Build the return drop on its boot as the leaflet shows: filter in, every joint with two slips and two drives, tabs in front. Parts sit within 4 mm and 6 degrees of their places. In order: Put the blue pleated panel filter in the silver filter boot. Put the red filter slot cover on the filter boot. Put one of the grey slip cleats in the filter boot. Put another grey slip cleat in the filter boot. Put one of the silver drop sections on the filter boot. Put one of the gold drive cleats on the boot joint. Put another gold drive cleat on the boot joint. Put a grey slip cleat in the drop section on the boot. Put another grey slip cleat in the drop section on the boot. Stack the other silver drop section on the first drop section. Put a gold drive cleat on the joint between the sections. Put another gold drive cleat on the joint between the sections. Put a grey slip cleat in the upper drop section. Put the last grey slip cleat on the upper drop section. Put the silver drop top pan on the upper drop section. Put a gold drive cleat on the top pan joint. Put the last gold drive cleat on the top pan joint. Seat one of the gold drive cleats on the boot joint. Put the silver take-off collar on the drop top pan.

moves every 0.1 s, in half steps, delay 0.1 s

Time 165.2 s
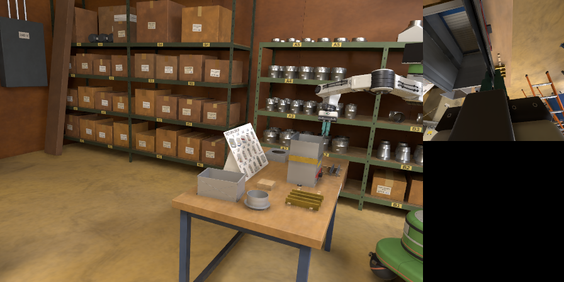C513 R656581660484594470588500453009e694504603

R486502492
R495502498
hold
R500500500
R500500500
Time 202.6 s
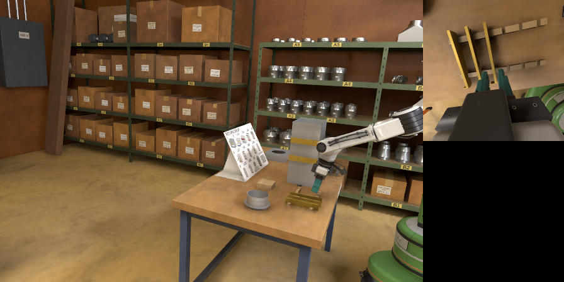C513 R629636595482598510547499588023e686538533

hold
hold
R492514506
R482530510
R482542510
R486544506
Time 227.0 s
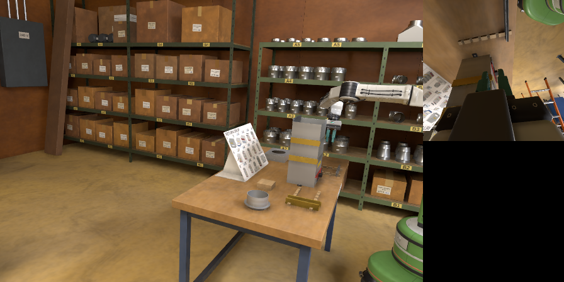C513 R688605707484594469588500453022e680524649

R550598499e524558524
R548594499e526558522
R542582497e524550518
R536568497
R524548500
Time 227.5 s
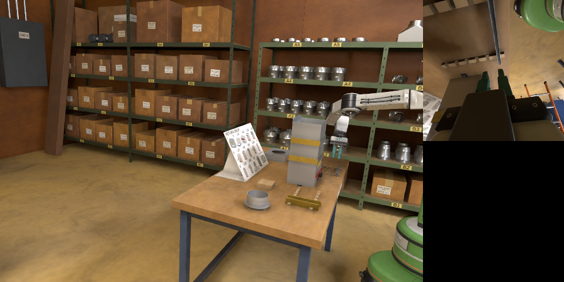C513 R700629706484594469588500453022e687538654

R514532500
R506514500
hold
R500500500
hold
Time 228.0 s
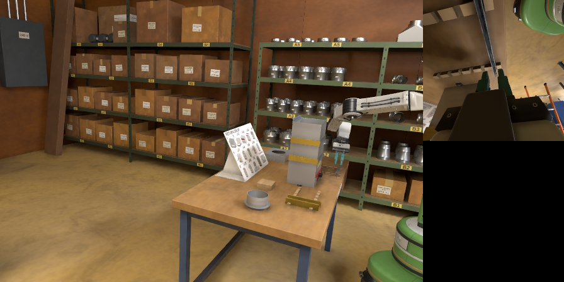C513 R702635706484594470588500453022e688541655

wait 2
R502516500
R502534498
R502546498
R500546498
R502538500
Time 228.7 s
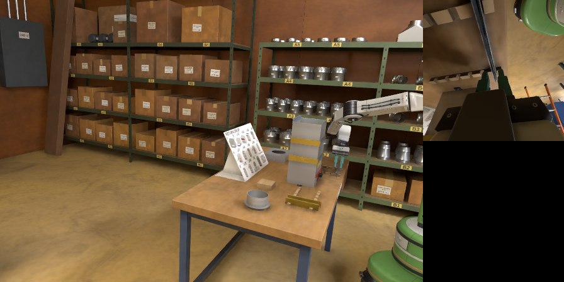C513 R703642706484594470588500453022e691547655

R502528500
R500516500
hold
hold
R500498500500500500478
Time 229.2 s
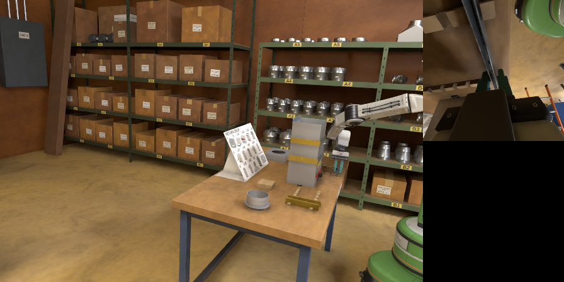C513 R703647706484594470588500453022e692550655

Re500492504
hold
hold
hold
hold
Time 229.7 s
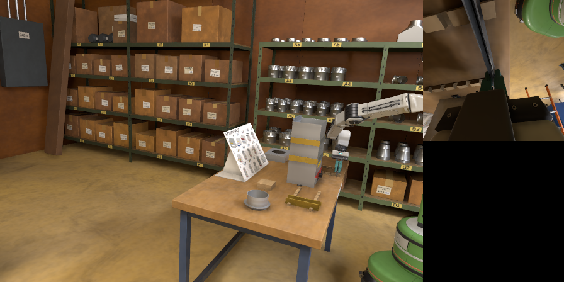C513 R703647706484594470588500453009e692549656

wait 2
R500478500
R500454500
R498442496
R494440488
R486428478e462452473
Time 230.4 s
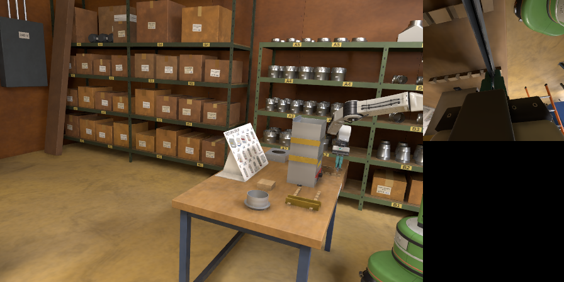C513 R702637705484594470588500453009e688543653

R479416466e453438463
R475408458e451430457
R475404454e453434449
R477400454e459430451
R479400454e465432451
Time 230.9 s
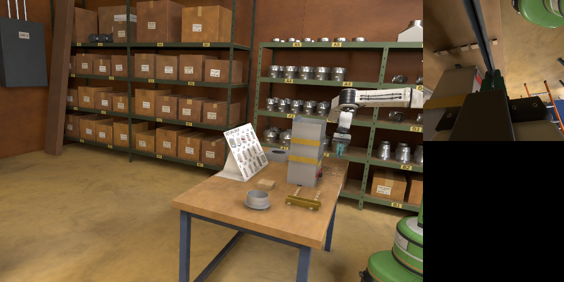C513 R697615695484594470588500453009e677529645

R483400454
R485398454e475430448
R487398454e479430446
R485398456e483432444
R481400454e487434442
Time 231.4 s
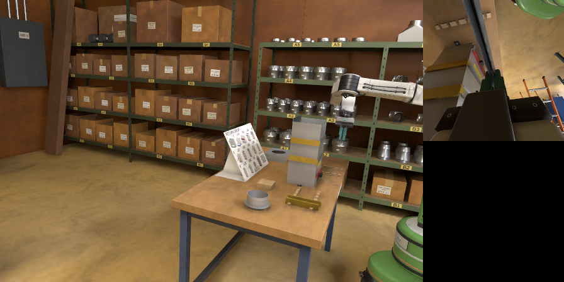C513 R692586682484594470588501453009e669507628

R473404454e489436436
R461410453e493440434
R447418453
R431432453
R417446453e497468428
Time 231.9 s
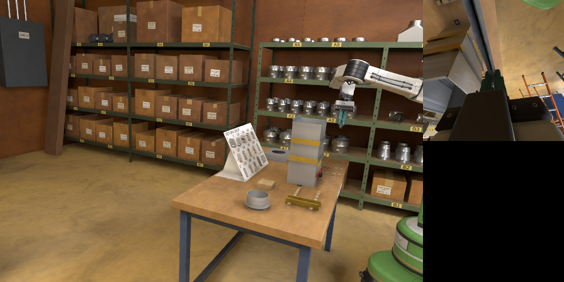C513 R680563670484594470588500453009e667493610

R409460456e499476436
R407468460e499484444
R415480468e499492458
R430488473e499496470
R452496483e500500480
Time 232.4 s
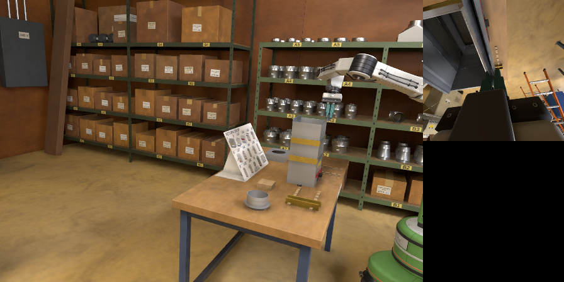C513 R658556660484594470588500453009e666489596

R470500489
R486502494
R494502498
hold
hold
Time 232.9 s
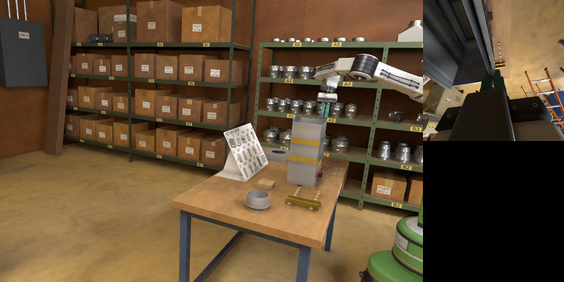C513 R653557659484594470588500453009e666490595

hold
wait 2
R500500500504500494500
R500498500508498490500
R500498498508498490500
R500500500506498492500
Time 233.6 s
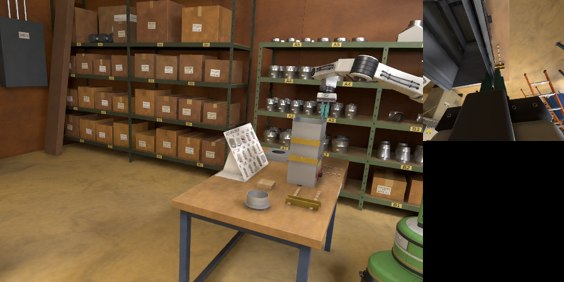C513 R653557659489596473589497454009e665491592

hold
hold
hold
R500498500
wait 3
R502516498
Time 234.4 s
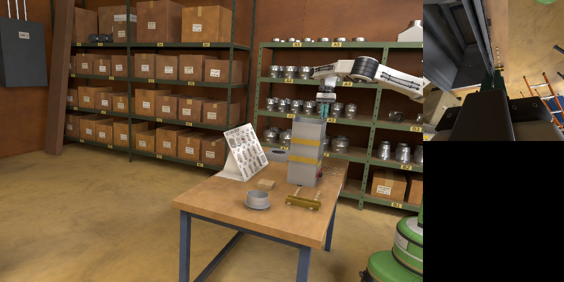C513 R653557659491596474589496454009e665492592

R502532498
R500538498e496516502
R500530500
R500518500
hold
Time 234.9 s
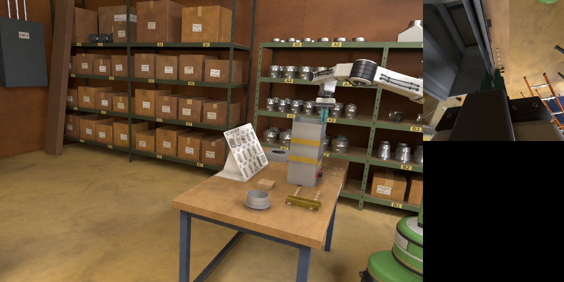C513 R653563658491596474589496454009e664495592

hold
R500500500
hold
hold
hold
hold
R500500500
hold
hold
R500500500500500500513
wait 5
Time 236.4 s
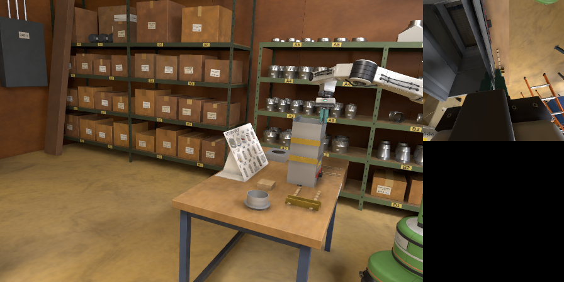C513 R653563658491596474589496454020e664496592

hold
hold
R502484500
R502466500
R500452500
R500446500
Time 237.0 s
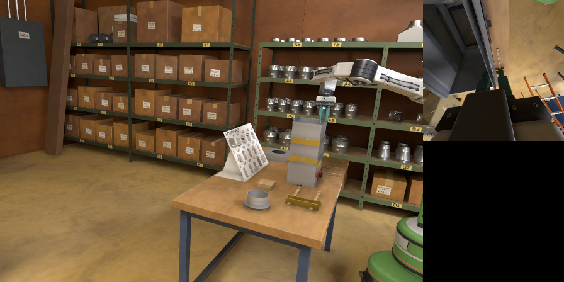C513 R653560659491596475589496454022e665494592

R500452500
R500466498e508476500
R500482500
hold
hold
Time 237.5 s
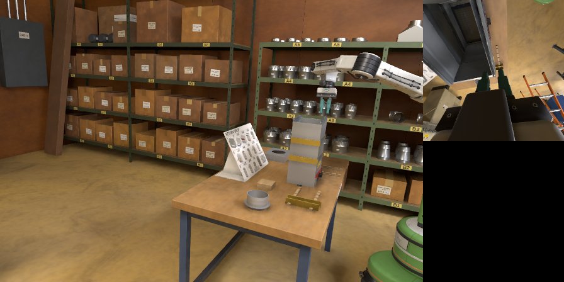C513 R653550658491596474589496454022e667488591

hold
B499499499
B496496497
B492491494
B489487490
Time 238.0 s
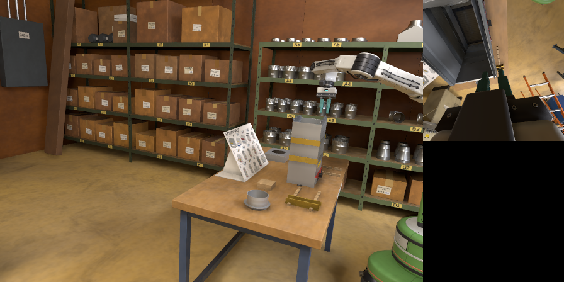C513 R654550663491596475588496453022e666488596

B485483486
B481478484
B477474481
B474472478
B472469476
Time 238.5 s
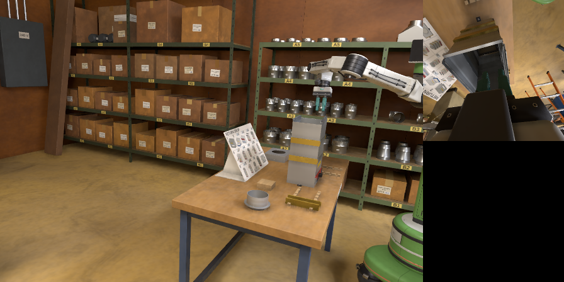C513 R657550691489596475585496447022e665488623

B470467475
B469465473
B467464472
B467463472
B467463472
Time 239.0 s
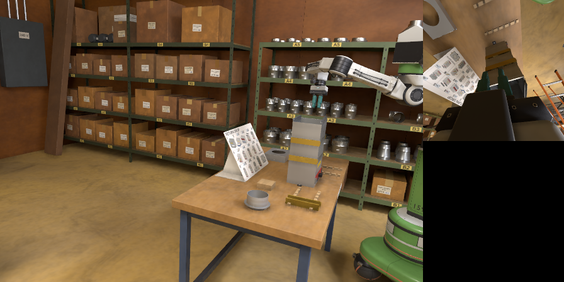C513 R667550734487596476579496439022e667488666

B467464472
B468465473
B470467475
B473470477
B475473479
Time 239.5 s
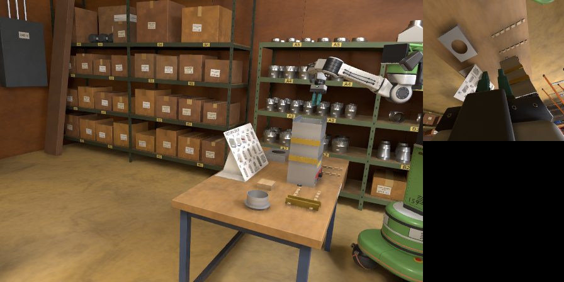C513 R679550771485596478573496432022e672488699

B478476481
B482479484
B486483487
B489488491
B493492495
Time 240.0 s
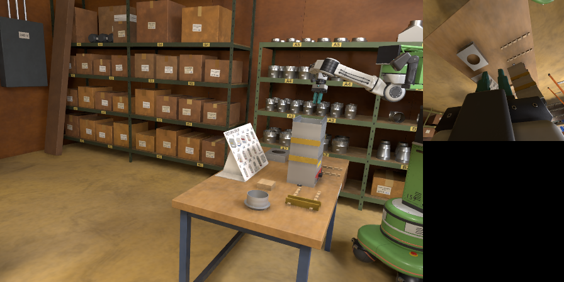C513 R689550796483596479568496427022e679488728

hold
hold
hold
hold
hold
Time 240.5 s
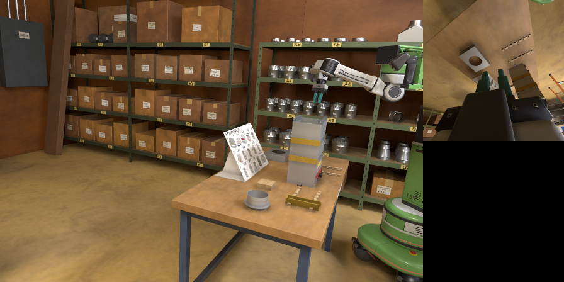C513 R690550797483596479568496427022e679488730

hold
R488520496502496499522
R476542492506494498500
R462564489507492495500
R454578485507490495500e478546470
R447588484507488495500e479550467
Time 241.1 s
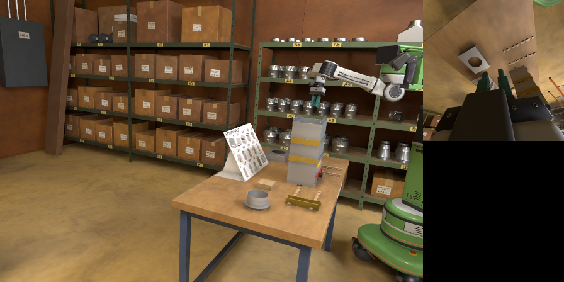C513 R684560795486597481571497430025e675496725

R445590484509488496500e480554465
R445590484511488496500e482556464
R447588484511486496500
R447588484511484494500
R447590484511484494500
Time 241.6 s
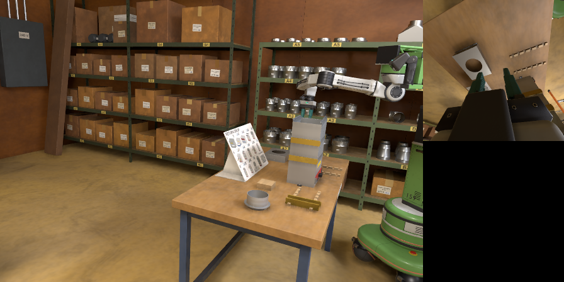C513 R669584791492599488579499439044e671512716

R445590484511488496500e493560475
R445590484509490496500e497554482
R447590484507492497500
R447590484506492498500
R448588486506492498500
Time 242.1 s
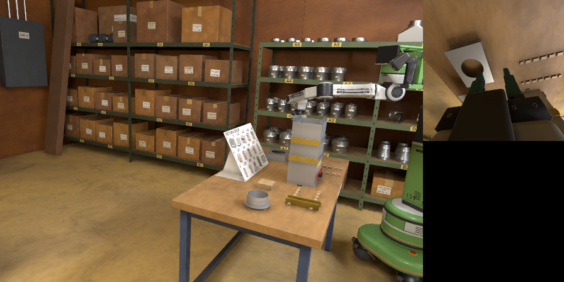C513 R655608787498600496585499448044e671528711

R450584487506494498500
R457574488506494500500e509548501
R466562489506494500500e507536502
R478542493
R488526496
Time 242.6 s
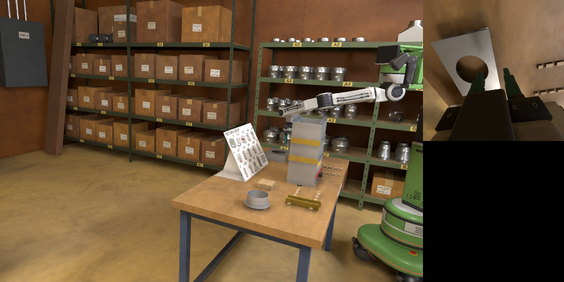C513 R644626784500600500588500452044e672539712

R494512500
R496506500
hold
hold
hold
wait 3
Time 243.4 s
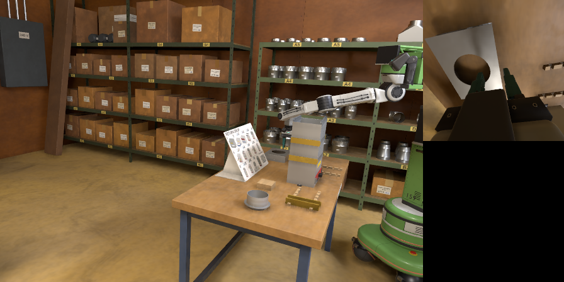C513 R642630783500600500588500453044e673542713

hold
R501498502
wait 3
R502522499
R503546497
R503558497
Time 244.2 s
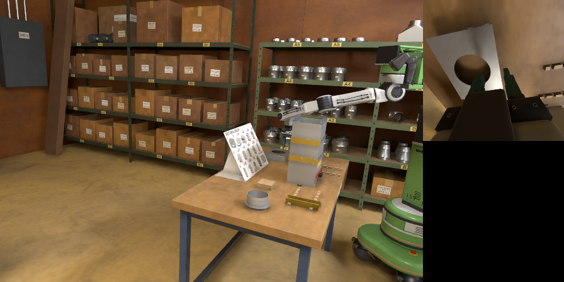C513 R642633784500600500588500453044e674545714

R501552497
R500546500
R500538500
R500520500
hold
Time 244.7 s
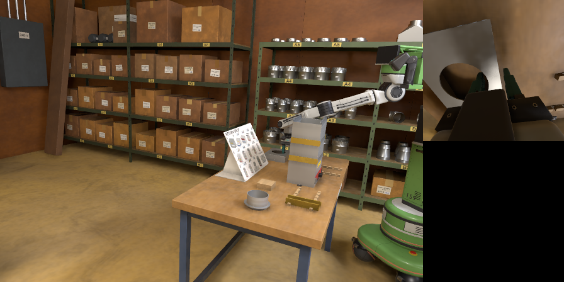C513 R643646783500600500588500453044e677552717

hold
R500500500500500500460
R500500500500500500460
R500500500500500500460
hold
R500498500500500500464
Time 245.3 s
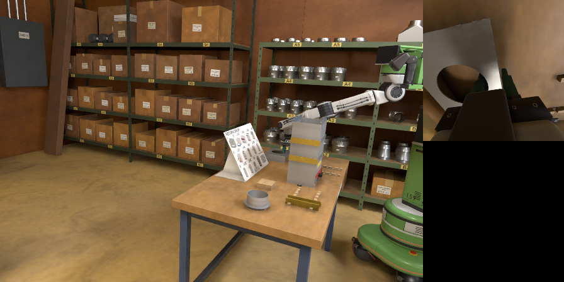C513 R642646783500600500588500453029e677552717

hold
hold
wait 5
R501474502e492476495
R501446502
R498412501
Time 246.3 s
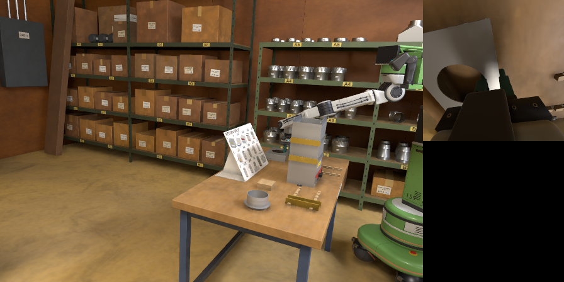C513 R642641783500600500588500453026e675548716

R500394500
R498382501e479430474
R500382500e483428477
R498382501e487432482
R498384501e491434482
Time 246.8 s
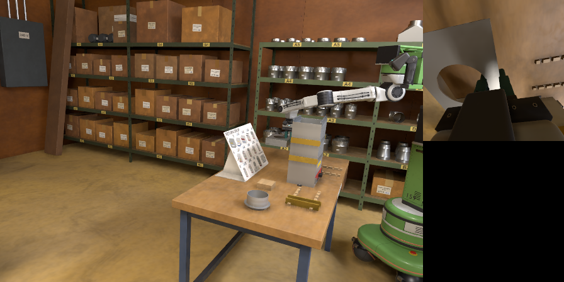C513 R643612783500600500588500453026e671531709

R500384500e494434483
R500384500e495434487
R500384500e498438490
R500384500e500436496
R501384502e503438497
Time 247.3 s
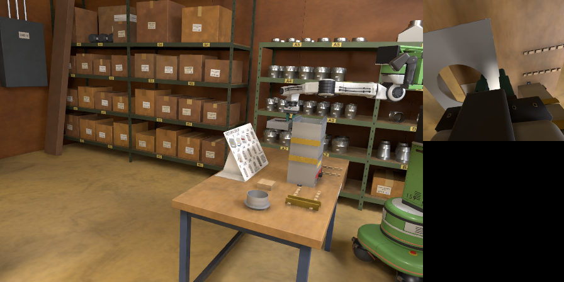C513 R642585783500600500588500453026e670518706

R500384500e504440500
R500384500e507440502
R498386501e510442503
R501396502e511444507
R501410502
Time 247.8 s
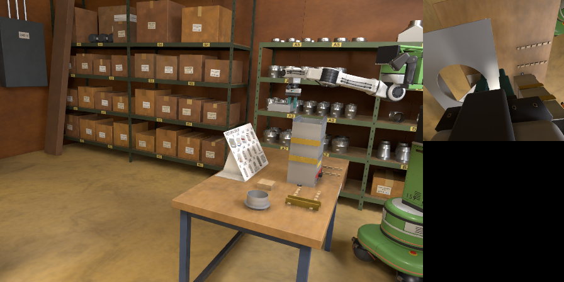C513 R642553783500600500588500453026e672499706

R501430502
R500452500
R499474498
hold
hold
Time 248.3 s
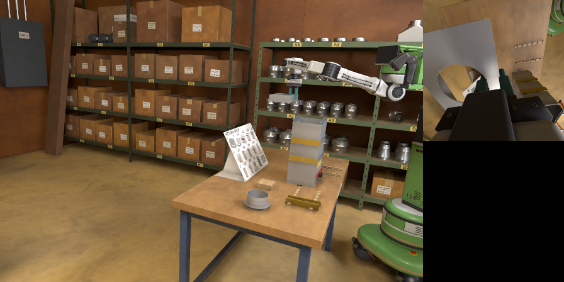C513 R642542783500600500588500453026e673494707

hold
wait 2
B503504504
B509512511
B515521518
B520529526
